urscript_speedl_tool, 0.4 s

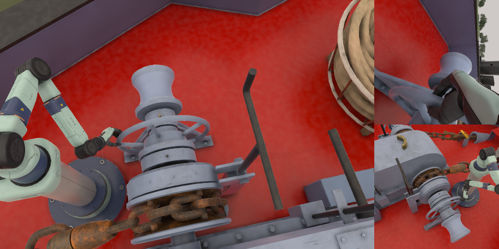R -357 1409 469, 58 82 -1, -13 10 99, 20, tips 15 24 124, 18 60 126, 4 59 125, -13 53 122, -28 55 109. Camera 1865, 0 93 37, 100 0 0

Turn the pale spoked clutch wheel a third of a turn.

speedl(in_tool([-0.128, -0.009, -0.070, 0.01, 0.14, -0.01]), a=5)
rq_move(244)
set_thumb([-0.005, 0.001, -0.002])
set_index([-0.001, -0.005, -0.003])
set_middle([-0.001, -0.004, -0.002])
set_ring([0.000, -0.003, 0.000])
set_little([0.000, 0.000, 0.000])
